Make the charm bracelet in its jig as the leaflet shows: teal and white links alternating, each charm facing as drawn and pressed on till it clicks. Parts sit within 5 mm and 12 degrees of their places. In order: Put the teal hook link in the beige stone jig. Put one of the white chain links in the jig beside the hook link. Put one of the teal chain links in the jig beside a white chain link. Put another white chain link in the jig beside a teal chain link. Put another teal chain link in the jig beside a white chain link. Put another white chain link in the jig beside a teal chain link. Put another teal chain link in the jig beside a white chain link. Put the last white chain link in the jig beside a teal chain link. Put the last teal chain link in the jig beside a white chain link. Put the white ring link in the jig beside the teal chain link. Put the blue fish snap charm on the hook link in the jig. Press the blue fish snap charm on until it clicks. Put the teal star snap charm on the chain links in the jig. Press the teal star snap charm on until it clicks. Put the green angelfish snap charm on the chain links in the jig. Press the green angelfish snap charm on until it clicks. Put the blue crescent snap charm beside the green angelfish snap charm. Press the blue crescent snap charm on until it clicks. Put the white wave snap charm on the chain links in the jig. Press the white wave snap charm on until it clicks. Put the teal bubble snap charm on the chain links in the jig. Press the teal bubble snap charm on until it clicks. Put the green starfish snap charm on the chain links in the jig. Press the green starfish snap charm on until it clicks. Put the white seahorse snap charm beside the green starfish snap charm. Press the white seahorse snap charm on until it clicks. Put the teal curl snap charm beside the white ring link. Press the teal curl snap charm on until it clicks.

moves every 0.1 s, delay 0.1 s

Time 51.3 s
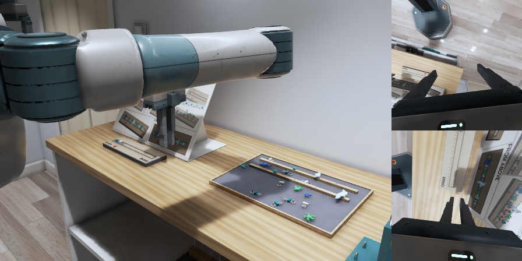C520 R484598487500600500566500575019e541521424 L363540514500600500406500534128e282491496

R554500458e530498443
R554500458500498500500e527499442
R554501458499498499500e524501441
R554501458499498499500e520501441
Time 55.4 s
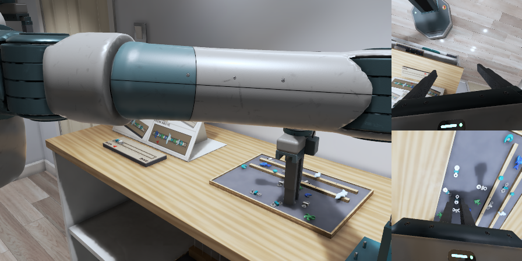C520 R558609429500600500558500582019e555523346 L363539514500600500406500534128e282491496

R499499499500500500481
hold
hold
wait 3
R499490499
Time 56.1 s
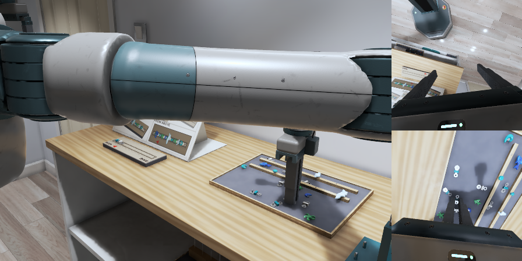C520 R558609429500600500558500582012e555523346 L363539514500600500406500534128e282491496

R498482501
R489475507
R477475515500501500500
R463480527
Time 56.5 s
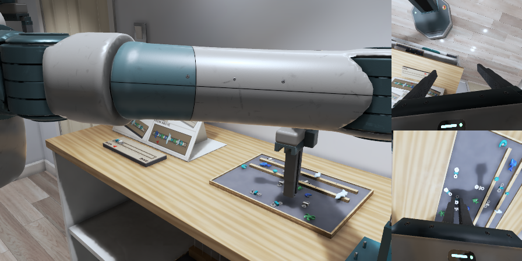C520 R556604431500600500558500582012e555522346 L363539514500600500406500534128e282491496

R452486535500502500500e506496541 Le502500501
R445492540e506496551
R443494541500502500500e504495556
R443496541500502501500
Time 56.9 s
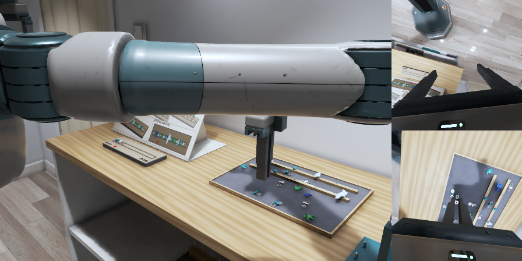C520 R540599443501600500559500580012e556521358 L363540514500600500406500534128e282491496

R443497541500502501500
R442498541500502501500
R442498541501502500500e492500565
R443498541501502500500e488499566
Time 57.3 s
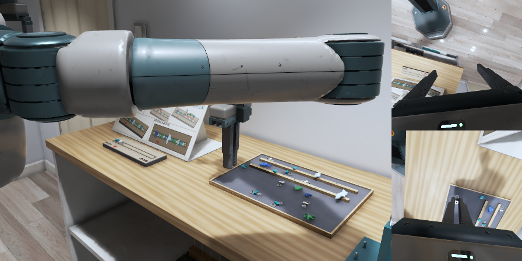C520 R521599458500600499562500579012e556521379 L363539514500600500406500534128e282491496

R443498541501502500500e484498566
R443498541e480500567
R443498541501502501500e476501565
R443499541501502501500e472501565
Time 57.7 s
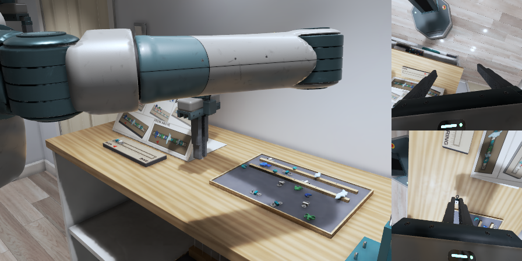C520 R501598472501600500563500577012e551520401 L363540514500600500406500534128e282491496

R443500541501503500500e468501564
R443500541500502500500e464502563
R443500541500502500500e461503560
R444500541501502500500e458504556
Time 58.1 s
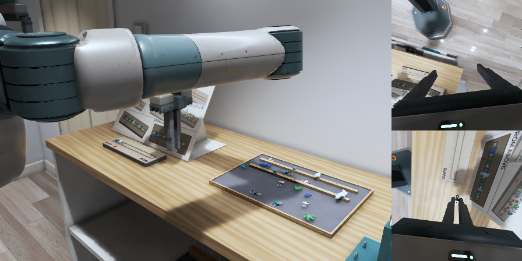C520 R482599487501600499566500576012e541520424 L363540514500600500406500534128e282491496

R444500541501502500500e456503553
R444501540501502500500e454502550
R444501540501502501500
R444503540501502501500
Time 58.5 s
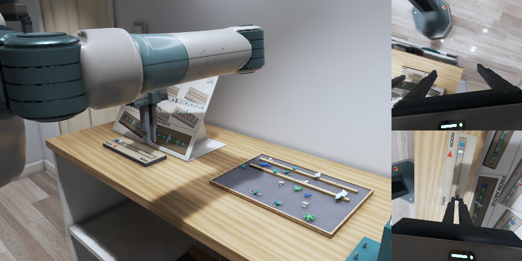C520 R462599502501600499567500574012e526521443 L363540514500600500406500534128e282491496

R446503539501502500500
R454507533501502500500
R464509526501502500500
R478510516
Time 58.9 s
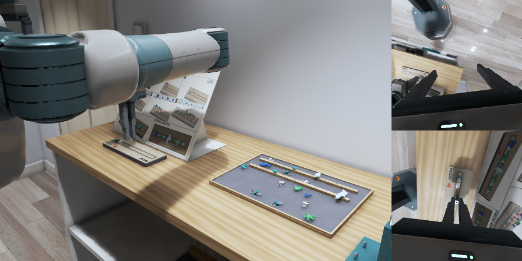C520 R444601515501600499569500572012e508523458 L362540514500600500406500534128e282491496

R490509508
R497506502
hold
hold
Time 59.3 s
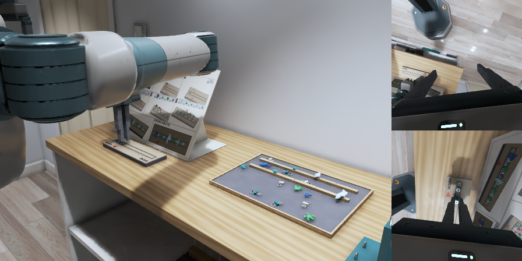C520 R440604519500600500570500572012e502525461 L363540514500600500406500534128e282491496

hold
hold
hold
R502499498
R503499497
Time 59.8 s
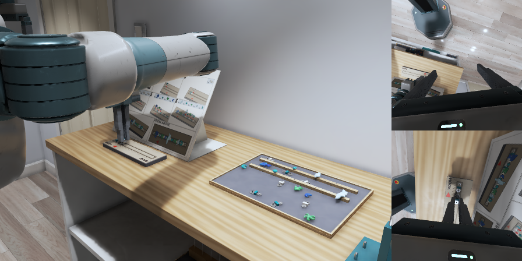C520 R440604519500600500570500572012e502525462 L363540514500600500406500534128e282491496

hold
hold
R501499499500501500500
hold
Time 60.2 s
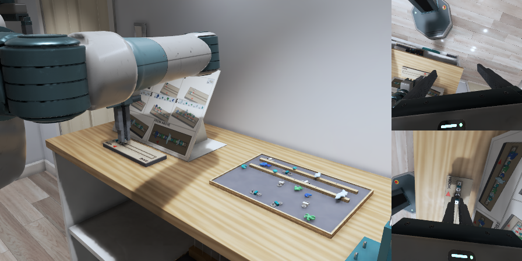C520 R441604518500600500570500572012e503525461 L363540514500600500406500534128e282491496

hold
hold
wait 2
R500502499
R500504499
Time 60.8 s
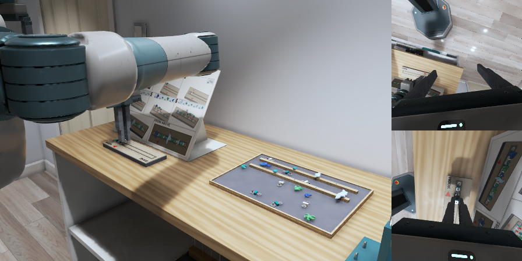C520 R441604518500600500570500571012e503525461 L363540514500600500406500534128e282491496

R500506498
R501505498
R501504498
R501503499
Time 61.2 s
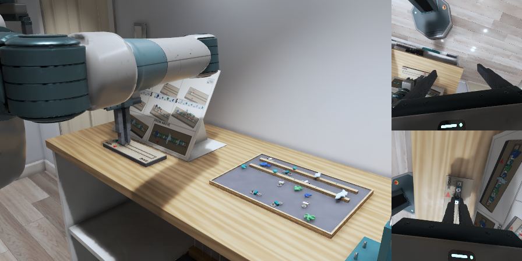C520 R441606518500600500570500571012e502526461 L363540514500600500406500534128e282491496

hold
hold
R500500499
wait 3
R500499499500499500510
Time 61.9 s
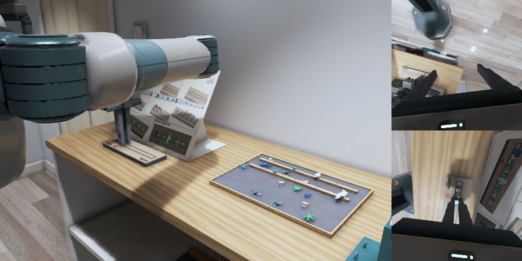C520 R441607518500600500570500571012e502527461 L363540514500600500406500534128e282491496

R500499499500499500507
hold
hold
hold
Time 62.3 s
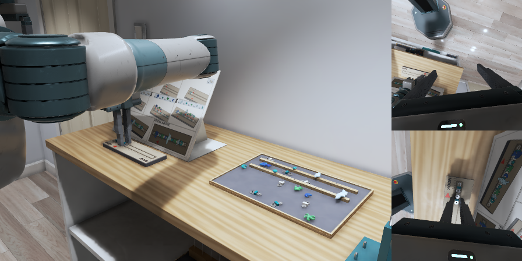C520 R440607519500600500570500572019e502527461 L363540514500600500406500534128e282491496

hold
R501491499
R501484497501501500500
R502478487501504500500
R505477474500508500500
R518481463500513501500
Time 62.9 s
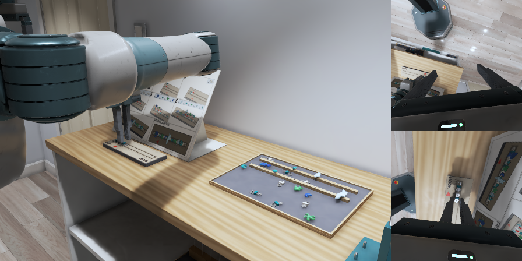C520 R441603518501600500571499570019e503525461 L363540514500600500406500534128e282491496

R533487457500517501500
R546493456500519500500e547494465
R551496457499519500500e548493461
R554498459499519500500
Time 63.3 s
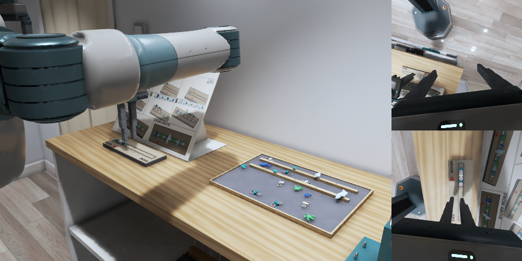C520 R450598504500600501582499557019e517521452 L363540514500600500406500534128e282491496

R554499460499519500500
R555499462499519500500
R556499463499519500500
R557500464499519500500
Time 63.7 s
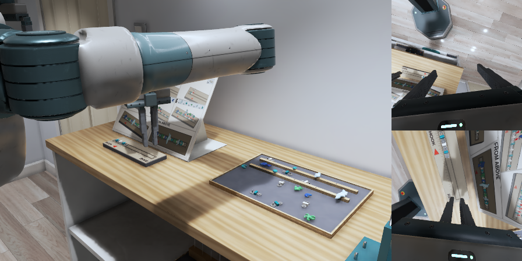C520 R468598491500600501593500536019e533520436 L363540514500600500406500534128e282491496

R557500464500519500500
R557500465500519500500e531500444
R557500466500519500500e527497445
R558501467499519500500
